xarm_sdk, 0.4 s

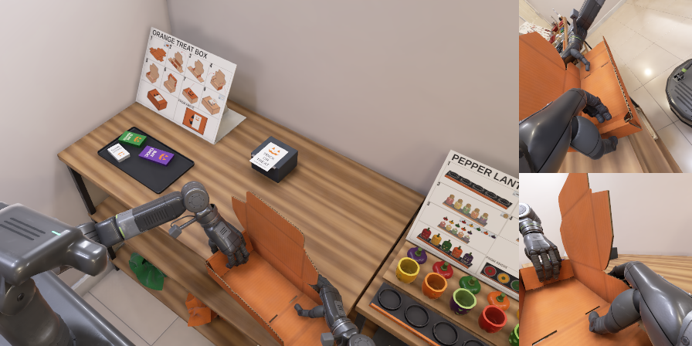R 511 -111 824, -5 84 -54, 82 34 46, 54, tips 21 13 121, 21 83 126, 4 82 125, -13 83 121, -27 84 109. L 459 118 840, 0 3 -100, -3 100 3, 29, tips 15 -21 124, 21 -63 124, 4 -68 125, -12 -89 121, -28 -65 110. Base. Camera -27 -389 1958, 53 42 -74, 61 -79 -1
right.set_servo_cartesian([510.7, -111.2, 824.3, 139.1, -44.8, 144.0])
right.set_gripper_position(476)
right.move_thumb(21.1, 13.4, 121.4)
right.move_index(20.9, 82.7, 125.6)
right.move_middle(4.0, 81.6, 125.4)
right.move_ring(-12.6, 82.8, 121.4)
right.move_little(-27.2, 84.2, 108.8)
left.set_servo_cartesian([458.9, 118.2, 840.2, 178.0, 0.1, -178.4])
left.set_gripper_position(258)
left.move_thumb(15.0, -21.2, 123.6)
left.move_index(21.2, -63.2, 124.1)
left.move_middle(4.3, -67.5, 124.5)
left.move_ring(-12.2, -89.5, 121.4)
left.move_little(-27.9, -65.3, 109.5)
base.move(0.0, 0.0, 0.0)

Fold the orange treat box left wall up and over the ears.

right.set_servo_cartesian([508.7, -110.5, 814.3, 138.9, -43.9, 144.2])
right.set_gripper_position(556)
right.move_thumb(-0.2, 3.3, 120.0)
right.move_index(20.9, 80.7, 125.6)
right.move_middle(4.1, 81.7, 125.5)
right.move_little(-27.6, 84.5, 108.8)
left.set_servo_cartesian([459.2, 120.3, 831.3, 177.3, 0.3, -178.4])
left.set_gripper_position(27)
left.move_thumb(17.0, -40.0, 120.1)
left.move_index(20.6, -52.8, 123.0)
left.move_middle(4.3, -60.8, 124.3)
left.move_ring(-12.2, -84.6, 121.4)
left.move_little(-27.9, -60.8, 109.5)
base.move(0.1, 0.0, 0.0)
